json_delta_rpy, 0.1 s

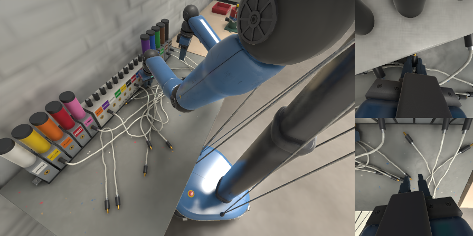R 453 -319 970, 9 3 -100, 23 -97 0, 24. L 562 -110 869, 32 -17 -93, -46 -89 0, 14. Base. Camera 99 460 1507, 25 -55 -80, -88 -47 5

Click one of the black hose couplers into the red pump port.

{"left": {"position": {"x": -2.5, "y": 4.2, "z": 16.9}, "rotation": {"roll": -0.2, "pitch": -1.0, "yaw": 2.0}, "grip": 0.00}}
